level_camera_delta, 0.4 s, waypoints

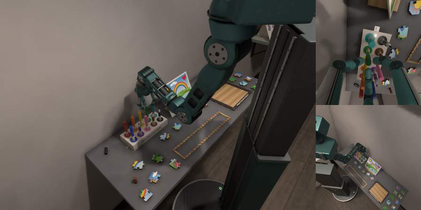R -114 715 859, 1 100 -3, 44 -3 -90, 26, tips 0 -21 152, 19 11 153, -18 11 152. Base. Camera 873, -4 64 77, 100 7 0

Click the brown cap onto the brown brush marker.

R498488492500500500501t500501499i500500499m500500499 B500500500
